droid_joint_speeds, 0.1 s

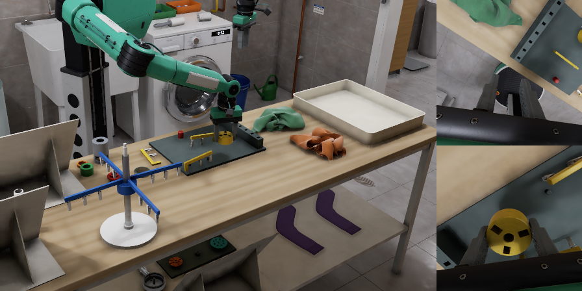R joints 78 20 -107 78 -98 67 106, 630 -77 81, 1 0 -100, -70 -72 0, 57. L joints 91 44 -84 110 93 -96 65, 547 189 358, 0 0 -100, -1 -100 0, 31. Torso joints 763. Base. Camera 1459 -1650 1017, -42 77 -48, 87 50 4

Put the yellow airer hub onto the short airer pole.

[0.01, 0.01, 0.00, 0.01, 0.00, 0.01, 0.01, 0.57, 0.00, 0.00, 0.00, 0.00, 0.00, 0.00, 0.00, 0.72, 0.000, 0.000, 0.000, 0.00]
